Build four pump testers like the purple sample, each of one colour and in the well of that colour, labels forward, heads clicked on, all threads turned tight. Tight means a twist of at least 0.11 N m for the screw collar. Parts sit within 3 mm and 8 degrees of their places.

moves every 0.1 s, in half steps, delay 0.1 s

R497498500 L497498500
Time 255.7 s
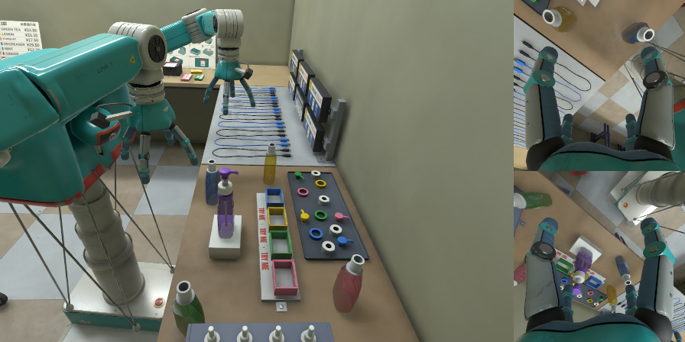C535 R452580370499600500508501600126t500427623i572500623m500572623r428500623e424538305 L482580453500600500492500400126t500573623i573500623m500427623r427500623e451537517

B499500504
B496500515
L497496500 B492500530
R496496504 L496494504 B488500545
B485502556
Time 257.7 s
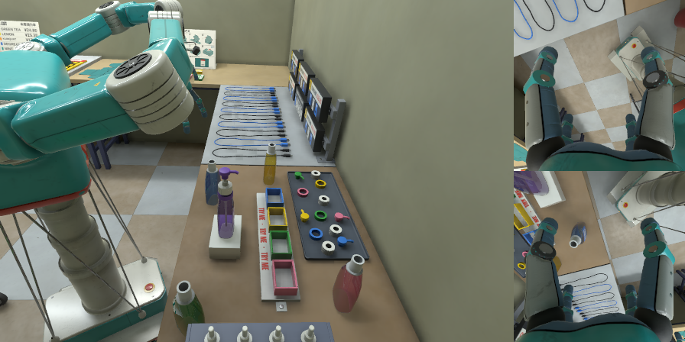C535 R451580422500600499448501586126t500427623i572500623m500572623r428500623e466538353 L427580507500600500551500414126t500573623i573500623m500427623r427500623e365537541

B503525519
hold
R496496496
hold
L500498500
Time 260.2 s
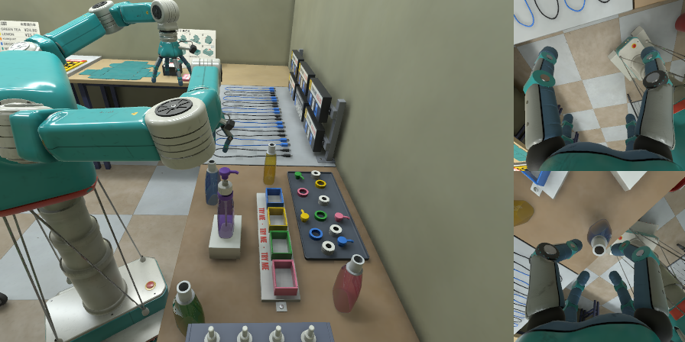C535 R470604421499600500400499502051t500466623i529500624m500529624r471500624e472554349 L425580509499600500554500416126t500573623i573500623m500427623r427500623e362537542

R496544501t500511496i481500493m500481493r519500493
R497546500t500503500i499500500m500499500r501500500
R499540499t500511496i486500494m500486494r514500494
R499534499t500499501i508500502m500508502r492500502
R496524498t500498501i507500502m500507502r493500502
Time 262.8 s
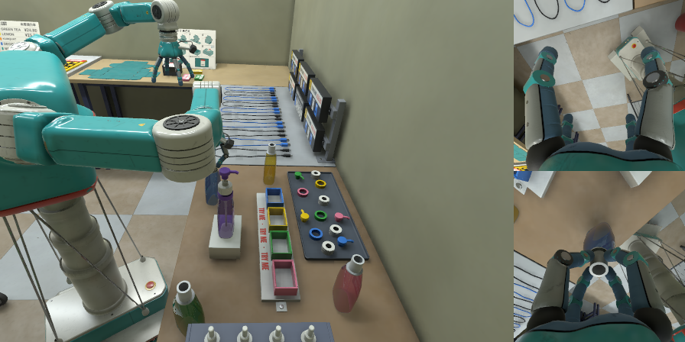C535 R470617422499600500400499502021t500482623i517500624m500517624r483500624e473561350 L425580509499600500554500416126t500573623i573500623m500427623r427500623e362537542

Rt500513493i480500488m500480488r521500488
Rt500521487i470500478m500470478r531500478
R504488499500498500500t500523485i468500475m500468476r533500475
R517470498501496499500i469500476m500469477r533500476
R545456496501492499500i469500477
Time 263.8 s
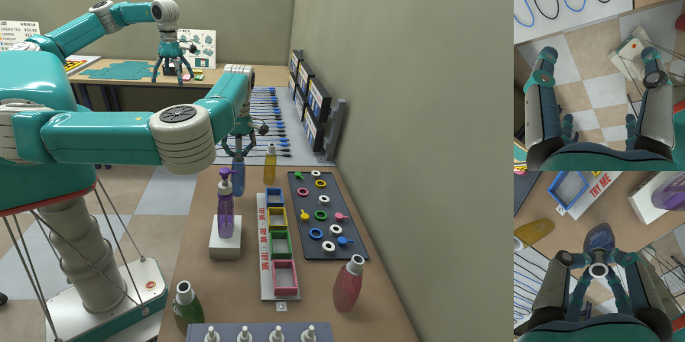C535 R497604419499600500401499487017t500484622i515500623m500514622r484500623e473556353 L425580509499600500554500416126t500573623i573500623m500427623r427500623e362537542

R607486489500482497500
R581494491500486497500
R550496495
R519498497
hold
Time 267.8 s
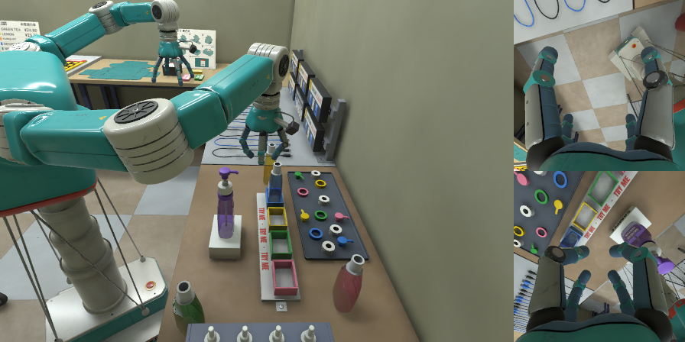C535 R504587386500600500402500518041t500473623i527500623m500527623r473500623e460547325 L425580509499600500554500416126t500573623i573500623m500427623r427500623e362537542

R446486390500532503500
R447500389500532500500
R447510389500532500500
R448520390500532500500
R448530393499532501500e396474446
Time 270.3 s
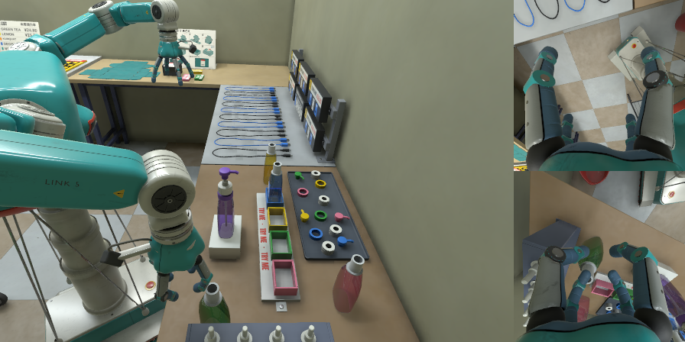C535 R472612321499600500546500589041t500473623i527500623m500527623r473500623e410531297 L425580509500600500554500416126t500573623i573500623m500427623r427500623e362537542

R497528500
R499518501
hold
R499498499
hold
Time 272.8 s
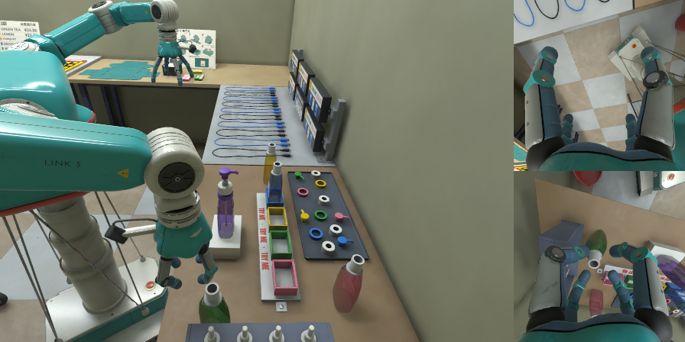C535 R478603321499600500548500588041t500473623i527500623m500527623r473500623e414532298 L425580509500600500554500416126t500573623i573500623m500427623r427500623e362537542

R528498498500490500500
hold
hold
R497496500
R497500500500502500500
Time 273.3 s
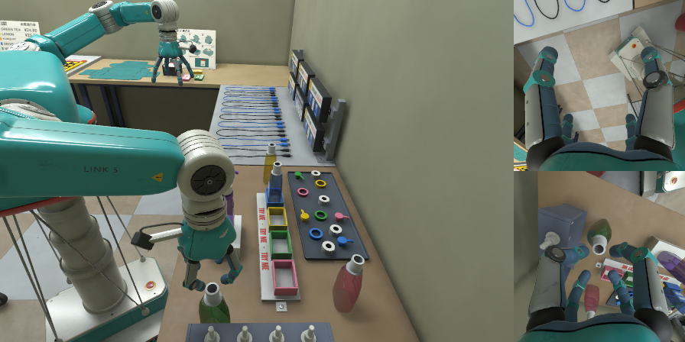C535 R484603320499600500542500591041t500473623i527500623m500527623r473500623e418533298 L425580509500600500554500416126t500573623i573500623m500427623r427500623e362537542

R500522500500510500500
R501544499500518500500
R501548499500518500500
R499544499501514499500
R497538500501508499500
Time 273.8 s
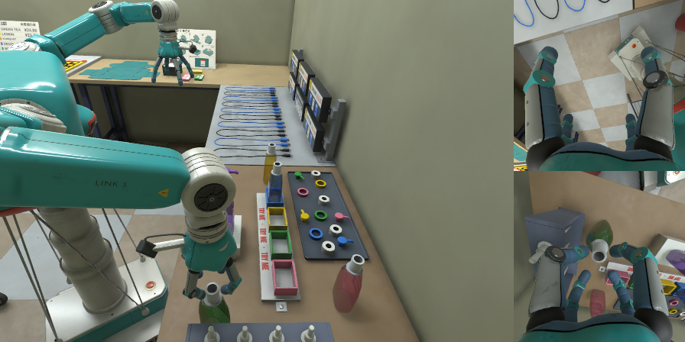C535 R484612320499600501553500585041t500473623i527500623m500527623r473500623e420534298 L425580509499600500554500416126t500573623i573500623m500427623r427500623e362537542

R499530499
R500516500
hold
hold
R499498499
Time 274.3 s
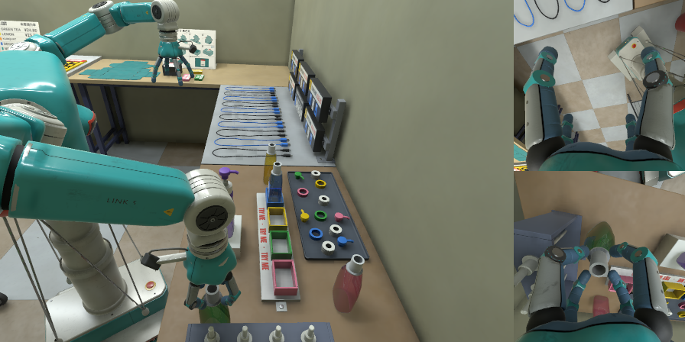C535 R484618321499600501554499584041t500473623i527500623m500527623r473500623e422535299 L425580509500600500554500416126t500573623i573500623m500427623r427500623e362537542

R499498499t500503500i496500500m500496500r504500500
Rt500504500i495500500r505500500
Ri495500500m500495500r505500500
Rt500504500i495500500m500495500r505500500
Rt500504501i495500500m500495500r505500500
Ri495500500m500495500r505500500
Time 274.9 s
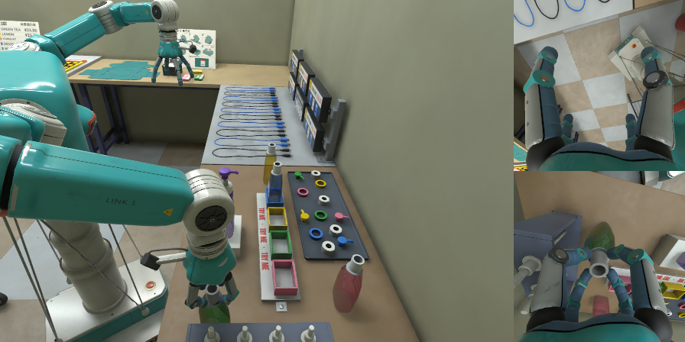C535 R484618320499600501554499584030t500478623i521500623m500522623r479500623e422534299 L425580509499600500554500416126t500573623i573500623m500427623r427500623e362537542

Rt500504500i495500500m500495500r505500500
Rt500506500i495500500m500495500r505500500
Ri495500500m500495500r503500500
Rt500504498i493500497m500494497r507500497
Rt500512493i480500489m500481489r520500489
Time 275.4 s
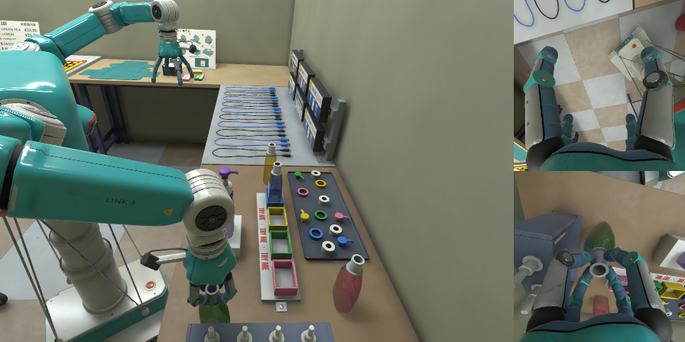C535 R484618320499600501554499584021t500483624i517500624m500517624r482500624e422534299 L425580509500600500554500416126t500573623i573500623m500427623r427500623e362537542

Rt500521486i470500478m500470479r531500478
R499494499499498499500t500523485i467500475m500468476r533500475
R499472499499488499500i468500476m500469477
R499452501500474500500r532500476
R504446510500460500500t500521486e493506495
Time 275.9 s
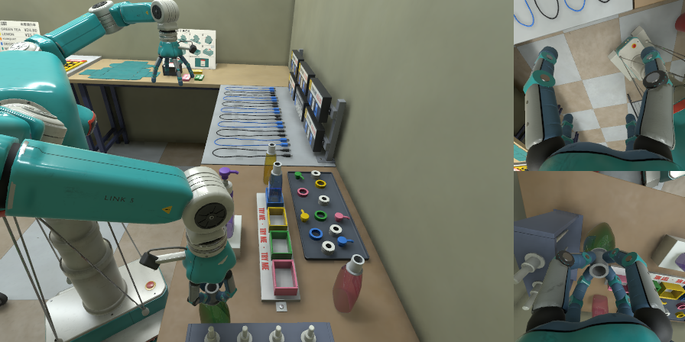C535 R484614320500600501549500587017t500484622i515500623m500515622r484500623e420534298 L425580509499600500554500416126t500573623i573500623m500427623r427500623e362537542

R515454522500448500500
R533464545500430500500
R549472569500414500500
R557480580500406500500
R560486583500402500500
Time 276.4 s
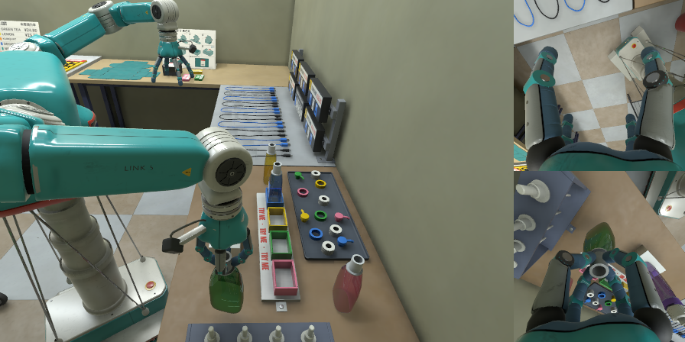C535 R493604332500600501486499599017t500484622i515500623m500515622r484500622e431539301 L425580509500600500554500416126t500573623i573500623m500427623r427500623e362537542

R557490583500402500500
R558492585499400499500
R558494585499400499500
R558494585500400500500
R557496580500402500500e569528570
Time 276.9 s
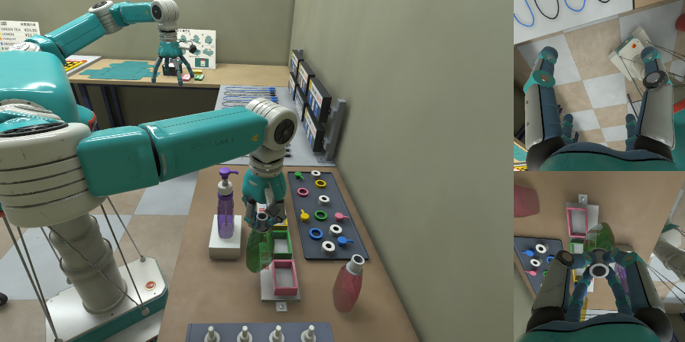C535 R509602355499600500412499547017t500485622i515500623m500515622r484500622e453549315 L425580509500600500554500416126t500573623i573500623m500427623r427500623e361537542

R553498576500410497500e558520569
R540498558500430497500e541512557
R525498537500452500500e526510541
R511496517500476500500
hold
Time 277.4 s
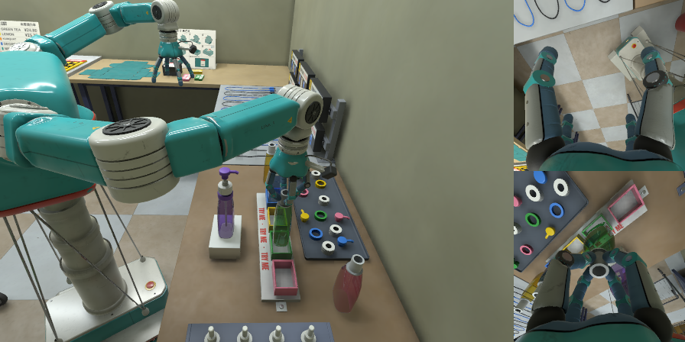C535 R521602371499600500401499484017t500485622i515500623m500515622r484500622e464553328 L425580509499600500554500416126t500573623i573500623m500427623r427500623e362537542

R499496499
R499496499501500499500
hold
R499500499
R499514499500498500500
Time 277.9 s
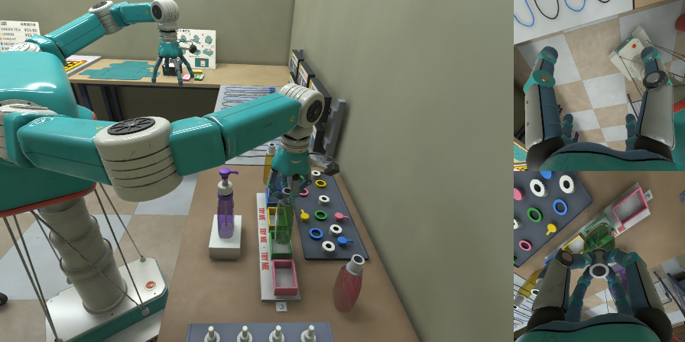C535 R521602371500600501402500483017t500485622i515500623m500515622r484500622e463553328 L425580509499600500554500416126t500573623i573500623m500427623r427500623e362537542

R499528499500494500500
R499536499500492500500
R499536499500494500500
R499534499500496500500
R499530499
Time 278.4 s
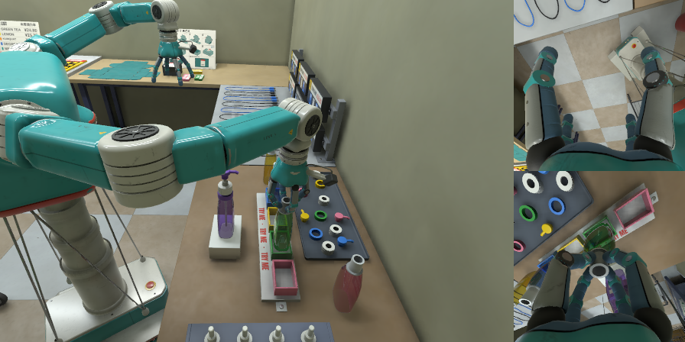C535 R521611371499600500402499478017t500485622i515500623m500515622r484500622e464556327 L425580509499600500554500416126t500573623i573500623m500427623r427500623e362537542

R499518499
hold
hold
hold
hold
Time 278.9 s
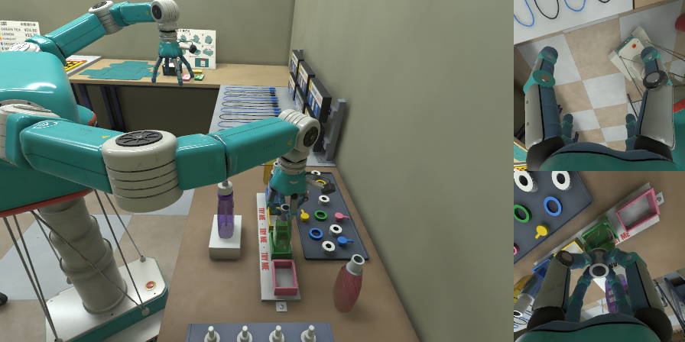C535 R521615371499600501403499477017t500484622i515500623m500515622r484500622e464557327 L425580509499600500554500416126t500573623i573500623m500427623r427500623e362537542

hold
R499494499
hold
hold
hold
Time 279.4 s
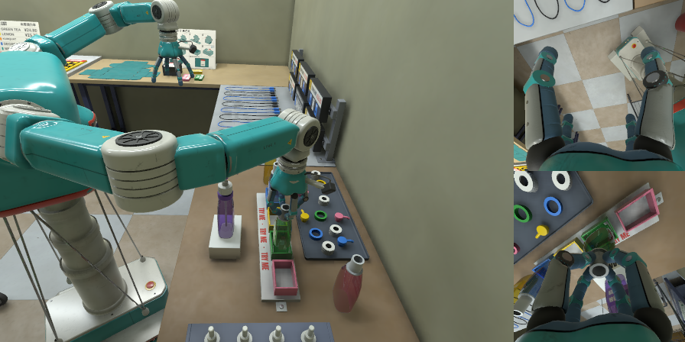C535 R521614371499600501403499477017t500484622i515500623m500515622r484500622e464557327 L425580509499600500554500416126t500573623i573500623m500427623r427500623e362537542

Rt500511494i482501490m500483490r518501490
Rt500500499i499500500m500499500r501500500
Rt500499500i501500500m500501500r499500500
Rt500498500i502500500m500502500r498500500
Rt500497499i503500499m500503499r497500499
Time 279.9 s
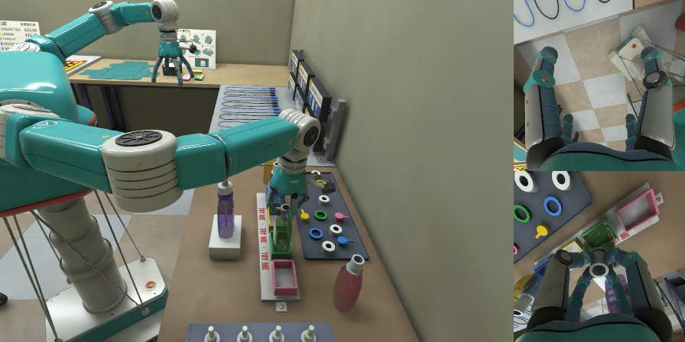C535 R521614371499600501403500477022t500482622i517500623m500517623r482500623e464557327 L425580509499600500554500416126t500573623i573500623m500427623r427500623e362537542

Rt500492500i509500500m500509500r492500500
Rt500492501i509500500r492500500
Rt500495501
Ri503500500
hold
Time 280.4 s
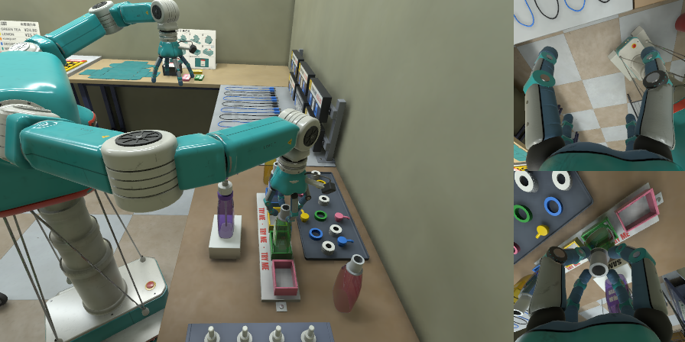C535 R521614371499600501403500477038t500474623i526500623m500526623r474500623e464557327 L425580509499600500554500416126t500573623i573500623m500427623r427500623e362537542

R497484500500502500500
R497458500500506500500
R496446490500512500500
R491456470500522500500
R483472440500536500500
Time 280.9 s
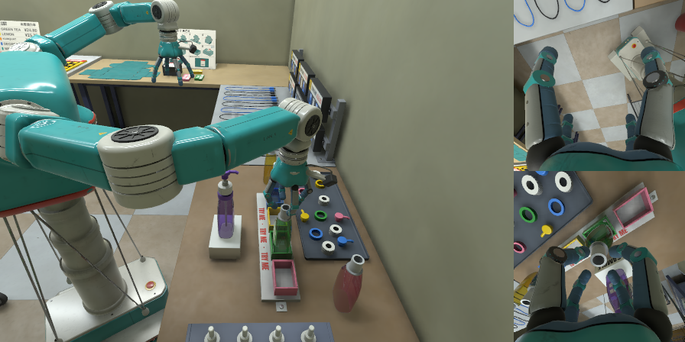C535 R521607370499600500401499484039t500474623i526500623m500526623r474500623e462554325 L425580509499600500554500416126t500573623i573500623m500427623r427500623e362537542

R474484410500548500500
R472490404500548500500
R478494423500538500500
R487496453500524500500
R495498480500510500500
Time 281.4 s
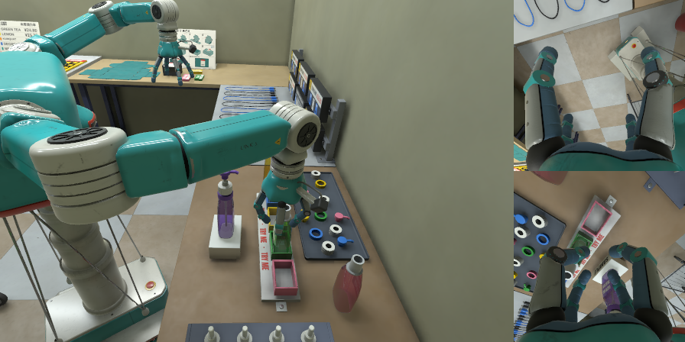C535 R515604349500600501402500522039t500474623i526500623m500526623r473500623e452549313 L425580509499600500554500416126t500573623i573500623m500427623r427500623e362537542

R497498494
hold
hold
B501500503
B506500513
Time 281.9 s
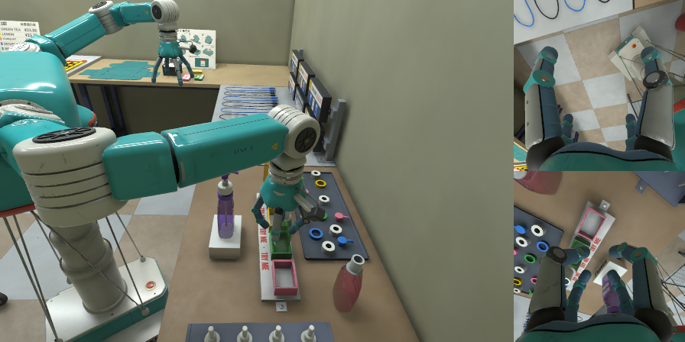C535 R515604348500600500403499524039t500474623i526500623m500526623r473500623e452549313 L425580509499600500554500416126t500573623i573500623m500427623r427500623e362537542

B512500529
R503498506 L500500503 B517501545
B522502557
R501498504 L500498503 B525504564
L500498503 B528506565
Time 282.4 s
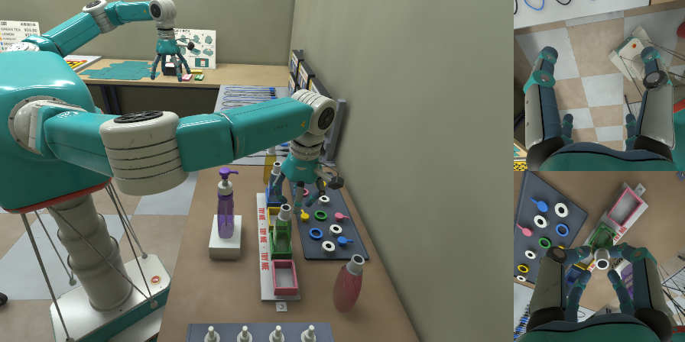C535 R531603379500600501400499509039t500474623i526500623m500526623r474500623e478549339 L417580524500600500566501425126t500573623i573500623m500427623r427500623e347537547

R500498503 B530508559
B530509551
B527511544
B525513535
R497496497 B521515525
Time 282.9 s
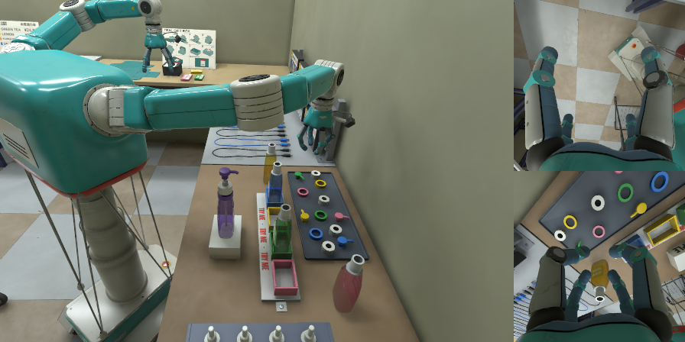C535 R549604440499600500402499481039t500474623i526500623m500526623r473500623e508549386 L399580548500600500585500447126t500573623i573500623m500427623r427500623e326537551

R499498499 B515516514
R499498493 L502496496 B509518500
L499494493 B503519485
B499519477
B498518481
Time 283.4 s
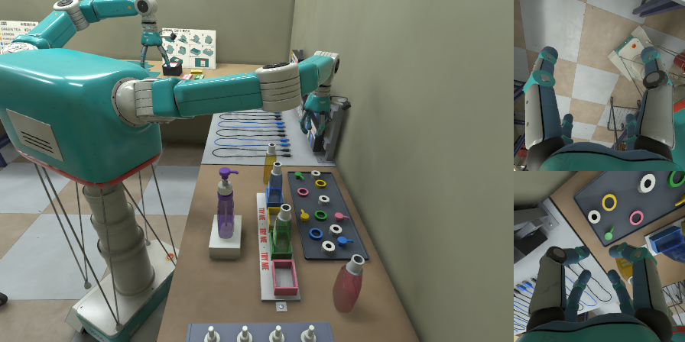C535 R552604454499600500403499476039t500474623i526500623m500526623r473500623e512549392 L397580555500600500587500451126t500573623i573500623m500427623r427500623e326537554

B498517489
B499517492
B502516488
B506516477
L501500501 B510515459
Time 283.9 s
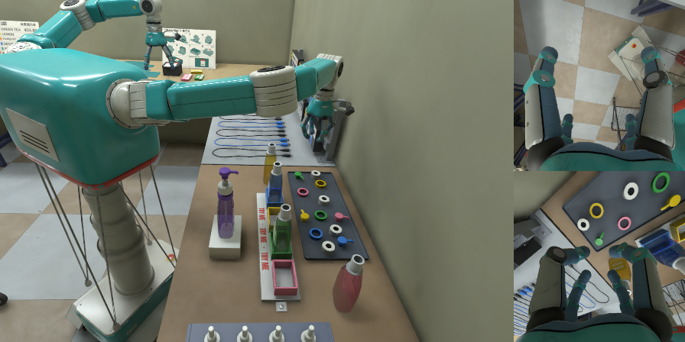C535 R552603450499600500402500478039t500474623i526500623m500526623r473500623e512549391 L400580555500600500586500449126t500573623i573500623m500427623r427500623e329537556

R501498499500502500500 L503500500 B514515439
R500496492 B517513423
L503496497 B520510412
R500500500 B523508404
R501500499 B526505397
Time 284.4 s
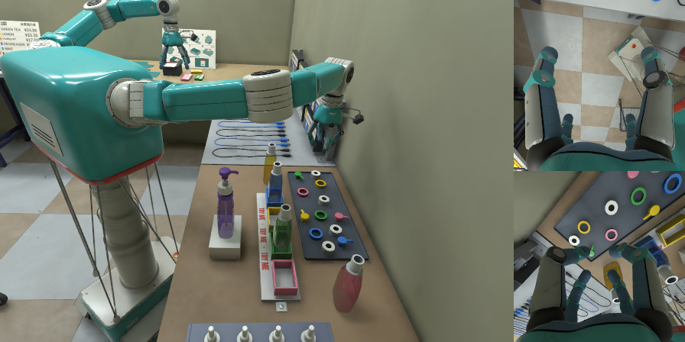C535 R556603430500600500400500495039t500474623i526500623m500526623r473500623e505549376 L423580558500600500577500436126t500573623i573500623m500427623r427500623e356537572

L500498497 B528502395
L500498497500502500500 B528499397
B528496405
B528493415
B528490430
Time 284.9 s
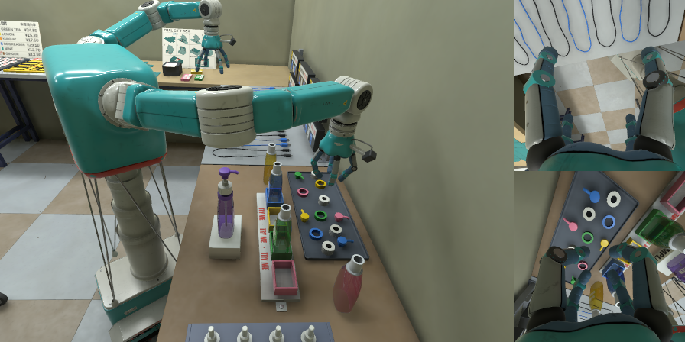C535 R548603383500600501404500529039t500474623i526500623m500526623r473500623e481549348 L465580548500600500550500414126t500573623i573500623m500427623r427500623e409537584

R503500500 B525488448
R501498501 B522486467
R501496504 L497496503500498500500 B518484479
B513482488
R500498500 L497498500 B507481498
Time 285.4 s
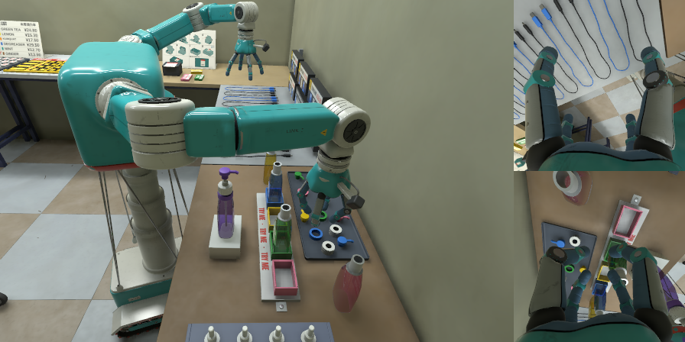C535 R537604355500600501414499550039t500474623i526500623m500526623r473500623e466549338 L495580535499600500529500404126t500573623i573500623m500427623r427500623e444537583

L494496500 B502480511
R494494503
hold
R499498499
hold
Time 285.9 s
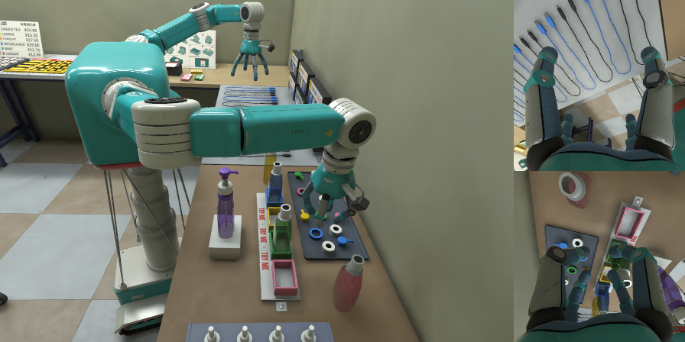C535 R540604357500600501413499549039t500474623i526500623m500526623r473500623e470549340 L496580536499600500530500405126t500573623i573500623m500427623r427500623e443537584

hold
hold
hold
hold
R506496489500526500500t500499500i501500500m500501500r499500500 B500500500
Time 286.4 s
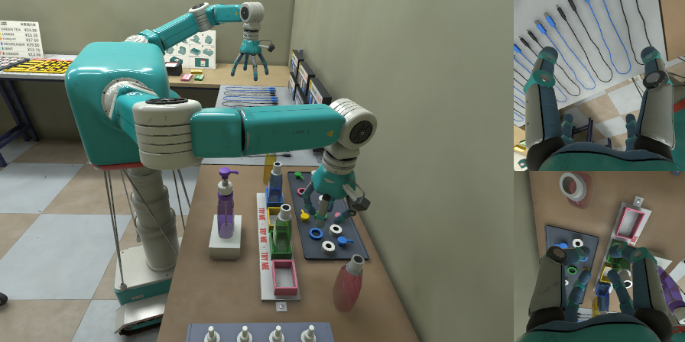C535 R540604357500600501413499549039t500474623i526500623m500526623r473500623e470549340 L496580536499600500530500405126t500573623i573500623m500427623r427500623e443537584

R517496477500558500500
R530498470500584500500
R527496456500600500500 L497496497
R525492450500608500500
R530496453500610500500 L500498497
